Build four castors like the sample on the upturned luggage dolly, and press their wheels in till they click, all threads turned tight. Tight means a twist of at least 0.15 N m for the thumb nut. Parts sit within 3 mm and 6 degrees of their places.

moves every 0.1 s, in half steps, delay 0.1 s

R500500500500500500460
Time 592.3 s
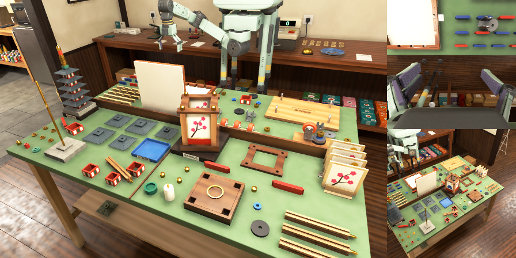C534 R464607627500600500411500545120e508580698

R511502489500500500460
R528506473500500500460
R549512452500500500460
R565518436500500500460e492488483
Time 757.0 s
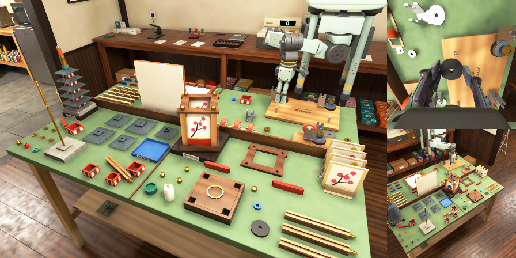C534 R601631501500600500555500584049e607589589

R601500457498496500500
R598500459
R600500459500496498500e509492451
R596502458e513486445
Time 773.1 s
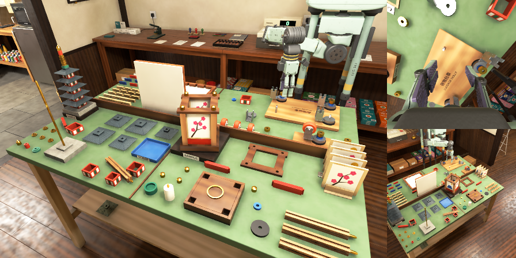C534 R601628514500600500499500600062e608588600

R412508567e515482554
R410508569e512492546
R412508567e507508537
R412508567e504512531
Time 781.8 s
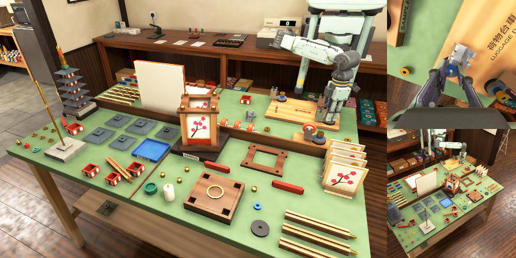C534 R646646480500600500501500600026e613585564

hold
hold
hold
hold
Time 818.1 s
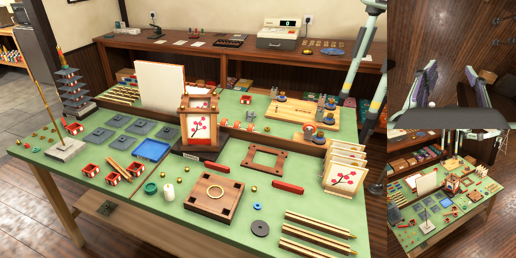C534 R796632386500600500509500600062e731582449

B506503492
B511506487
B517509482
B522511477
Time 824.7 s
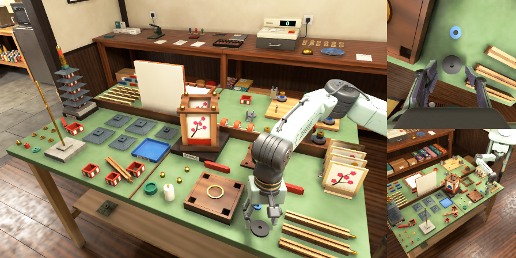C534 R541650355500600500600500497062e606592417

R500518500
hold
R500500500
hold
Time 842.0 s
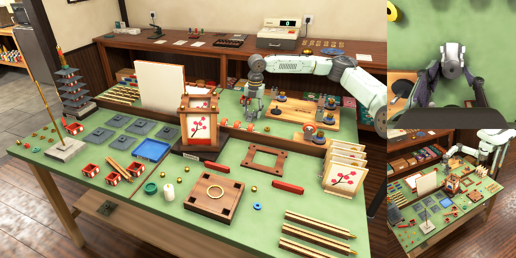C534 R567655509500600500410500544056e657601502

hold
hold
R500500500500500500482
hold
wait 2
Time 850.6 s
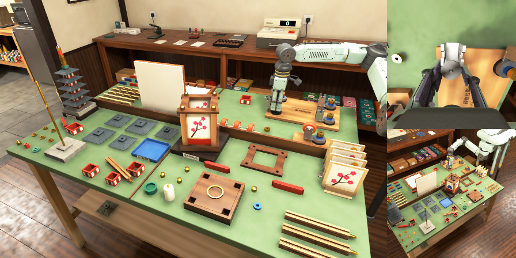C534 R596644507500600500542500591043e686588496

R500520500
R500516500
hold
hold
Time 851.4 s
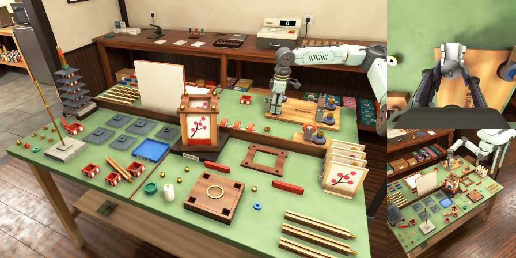C534 R596648507500600500542500591044e686590496

hold
hold
hold
R500488500
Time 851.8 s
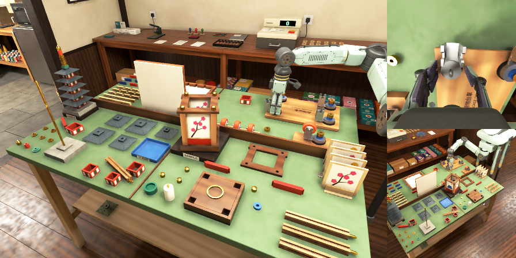C534 R596648507500600500542500591062e686590496

R500468500
R500444500
R500428500e493464491
R494434487e489462490
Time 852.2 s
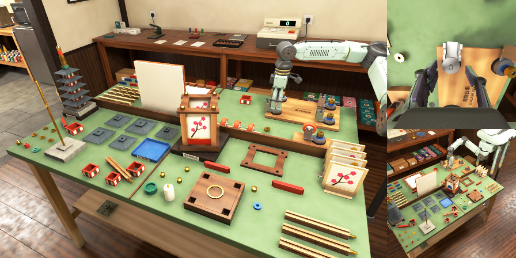C534 R596640507499600500542500591062e685587496

R486456466e485470494
R476482440498500498500e478482499
R467494417e470482500
R463498402e464482501
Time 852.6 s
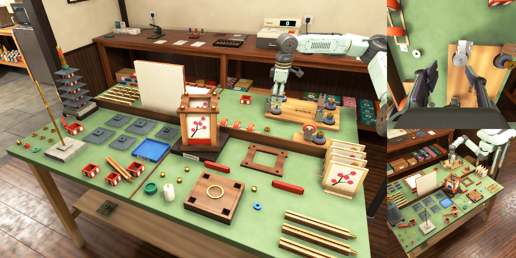C534 R592632498500600500542500591062e683581494

R461500396
R459502396e446510513
R459502396e438514514
R459502398e435498505
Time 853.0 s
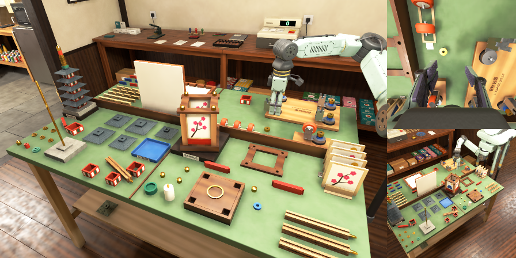C534 R584632477500600500542500591062e673579495

R459500398e432488499
R461500400e421510504
R459500398500502502500e413512501
R461502398e415496489
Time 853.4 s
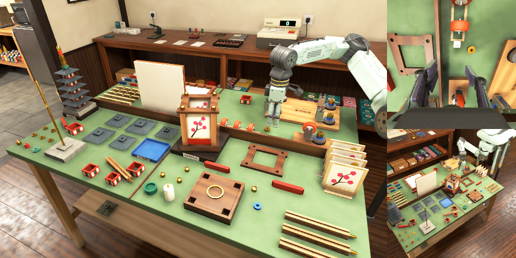C534 R576632456500600500543500591062e658579496

R459500396e405500483
R461500398498500500500e400514481
R459502400
R461502400
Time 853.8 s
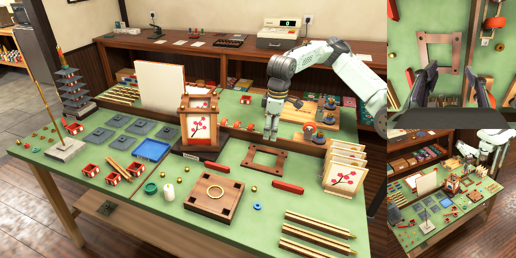C534 R567632434500600500543500590062e638580493

R461500398e405500457
R461500398e401514453
R459502400
R459502398
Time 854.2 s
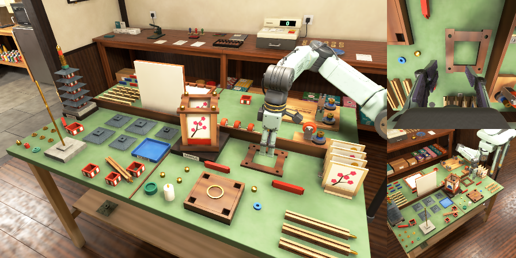C534 R559632413500600500543500590062e618580484

R459500396
R461500398500502502500e427488424
R461500400e434488421
R462506406e442496424
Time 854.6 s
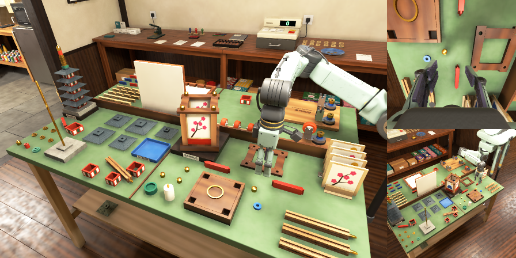C534 R551632391500600501544499590062e600579469

R467516417e448506433
R476528440e464512453
R488534468e479514477
R495528489e493512495
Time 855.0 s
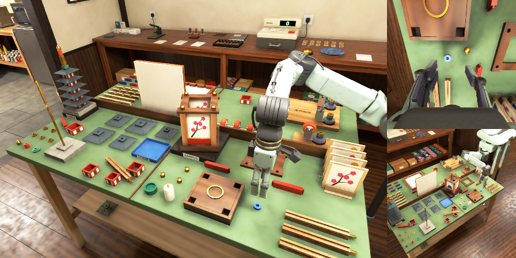C534 R545636376500600501544499590062e589579455

R498516498498500500500
hold
hold
hold
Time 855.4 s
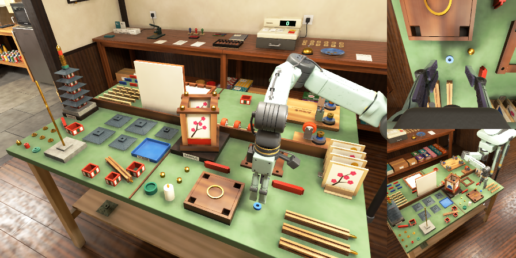C534 R544639375500600500544500590062e588581454

hold
R497520496500500500472
R491544491
R493562493
R496564497e492524501
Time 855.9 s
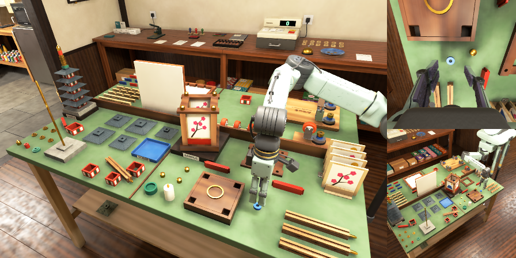C534 R543643374500600500544500590054e587584454

R500550500
R500534500
R500518500
hold
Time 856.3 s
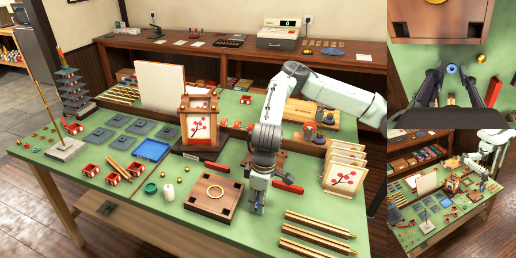C534 R543654374500600500544500590034e585588454

hold
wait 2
R500500500500500500482
hold
hold
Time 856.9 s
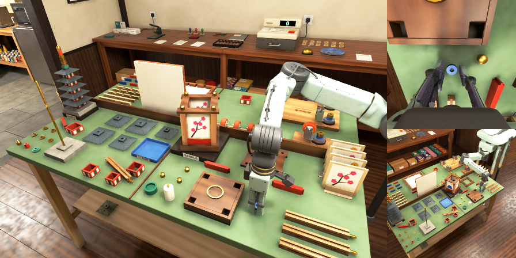C534 R543655374500600500544500590033e585589454

hold
hold
hold
R500500500500500500492
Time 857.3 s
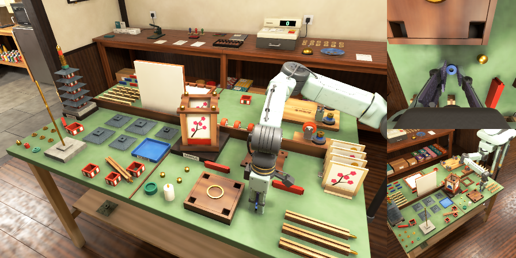C534 R543655374500600500544500590022e585589454

hold
R500488500
R500466500
R500438500
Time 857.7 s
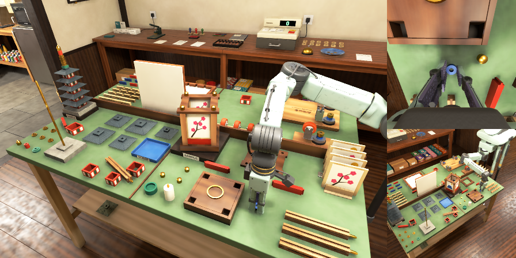C534 R543655374500600500544500590021e585588454

R500414502e511458493
R505410511e518454500
R511422526502500500500
R519448551
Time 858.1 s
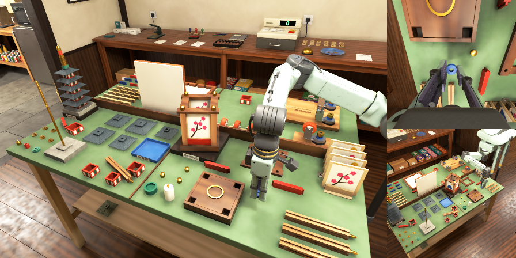C534 R543639375500600500544500590021e588581454

R530474579
R537490598e562496581
R541496604e570500584
R539496604e574504579
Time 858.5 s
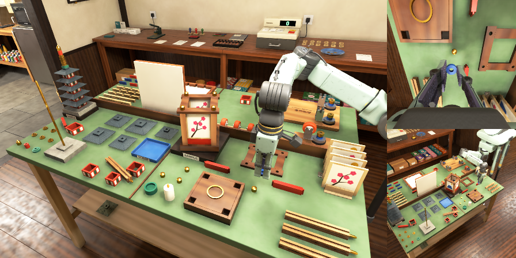C534 R549631389499600500544500590021e597578465

R541496604e577510575
R541496604e580512569
R541494604e584512564
R540496606500502498500e587516558
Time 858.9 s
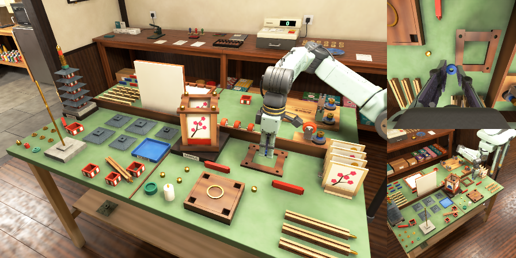C534 R556630408499600500544500590021e613580481

R539496604e588518552
R539496604e589518546
R539496602e589520540
R539496602e586524534
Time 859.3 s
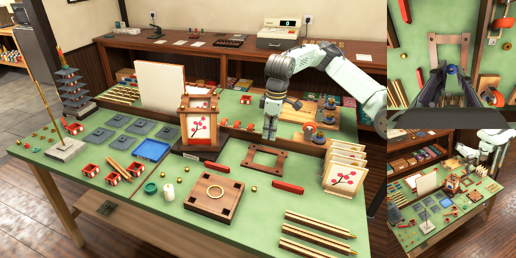C534 R566629433500600500545500589021e632583493

R539496602e583524527
R539494602e591500516
R540494606e596484507
R541494604502502500500e586492503
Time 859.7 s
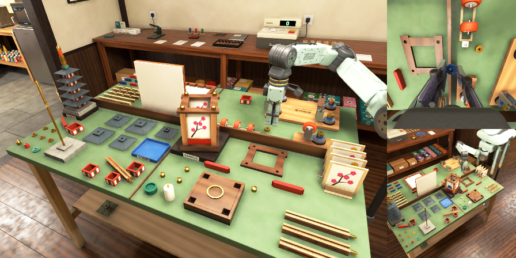C534 R574628454500600500545500589021e651587498

R541496604e576504502
R539496602e575488494
R539496604e568486491
R539494602e555498493
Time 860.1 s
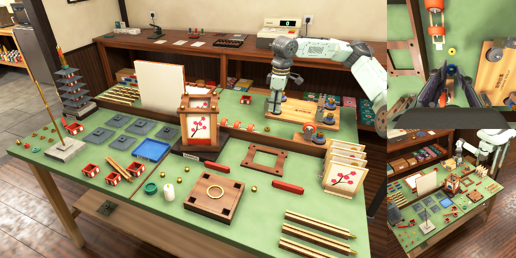C534 R582627476500600500546500589021e668586498

R541496604e547512496
R537498598e539514497
R533506587e531508496
R526516564e525488491
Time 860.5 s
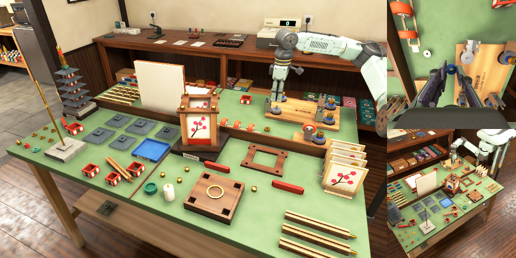C534 R591626497499600500546500589021e679587497

R513528536e519488492
R504526513e508496497
hold
R500504500
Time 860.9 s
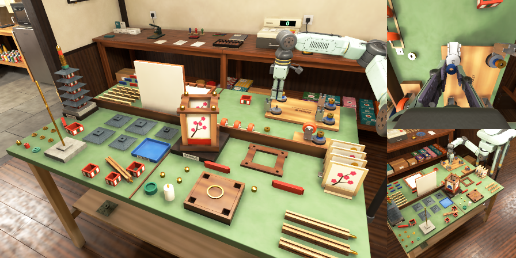C534 R594630506500600500546500589021e683586496

hold
hold
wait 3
R506518503500502500500
R509534505500504500500
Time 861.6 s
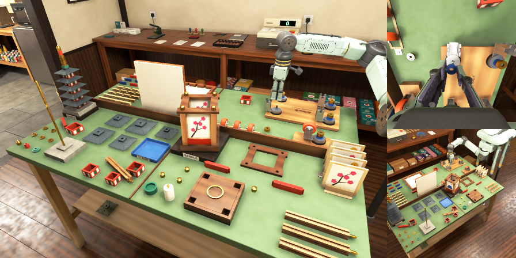C534 R594631506500600500546500589021e683586496

R508538503
R502530500
R500526500
R500524500
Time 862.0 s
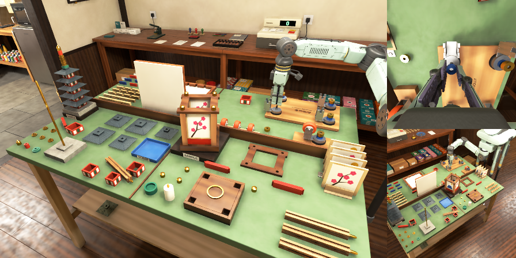C534 R595638507500600500547500588021e685590497

R500522500
R500522500e502504500
R500522500
R500518500
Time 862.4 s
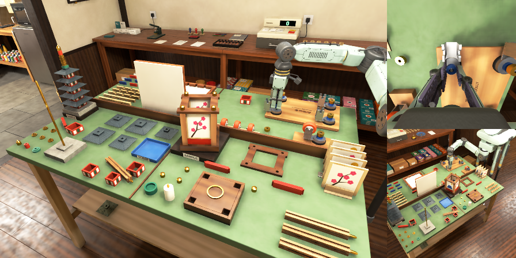C534 R595643507500600500547500588021e685592497

R500518500
hold
hold
hold
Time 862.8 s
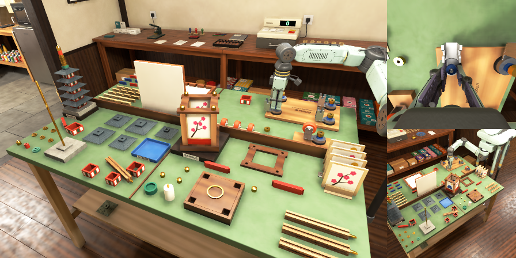C534 R595643507499600501547500588021e685592497

hold
hold
R502506500
R502496500
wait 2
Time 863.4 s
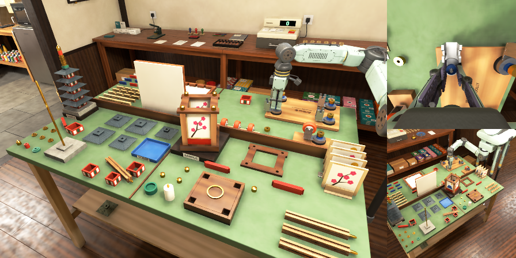C534 R595643507500600500547500588021e685592497

R500504500
R500508500
R500508500
R500502500
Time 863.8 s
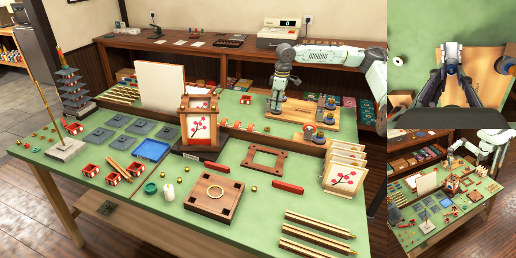C534 R596644507500600500547500588021e685593497

hold
hold
R500506500
R500510500
R500510500
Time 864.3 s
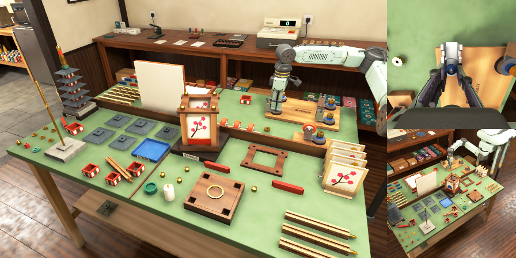C534 R596645507500600500547500588021e685593497

hold
hold
R500500500498500500540
hold
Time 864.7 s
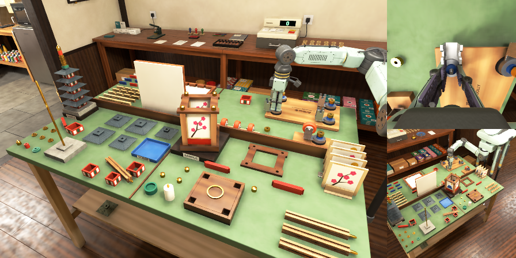C534 R596646507500600500547500588021e685594497

R500500500500500500500
hold
hold
hold
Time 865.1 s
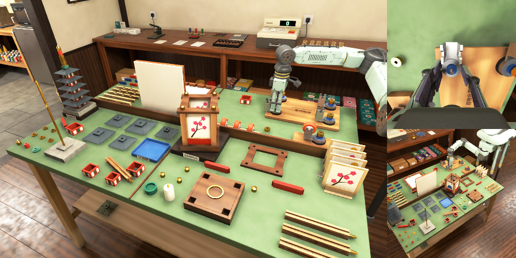C534 R596645507500600500547500588048e685594497

hold
hold
R500496500
R500476500
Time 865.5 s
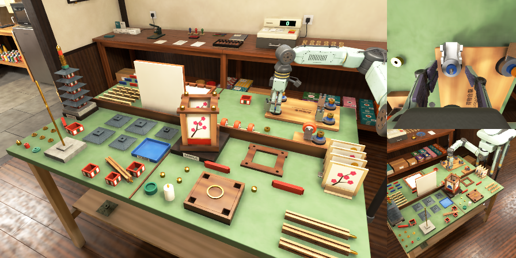C534 R596645507500600500547500588061e685594497

R500454498500498500500e499472494
R505438491500490500500e499466492
R513438481500476500500e507472491
R523458467500454500500e517492492
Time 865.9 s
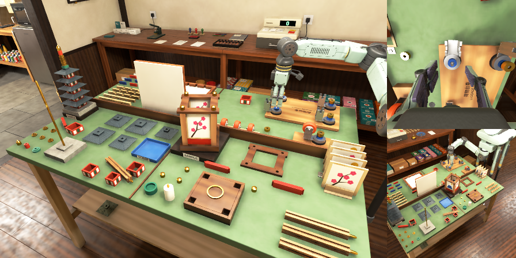C534 R596636506500600500543500590061e685589496

R531482452500434500500e525506493
R532496444500424498500e529510494
R527500445500418498500e528494490
R521502448498418498500e519496492
